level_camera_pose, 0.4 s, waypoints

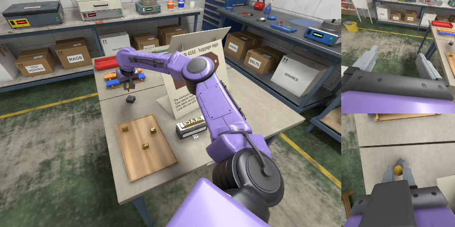R -227 483 677, -25 91 33, 85 4 53, 24. L -499 221 -97, -50 34 80, 86 12 49, 94. Base. Head -50 46. Camera 1457, 0 71 70, 100 0 0
R443621419475591533585504553024 L375555226450534580586512549094 B500500500 E500500

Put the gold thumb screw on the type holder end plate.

R451605405467592519588523540000
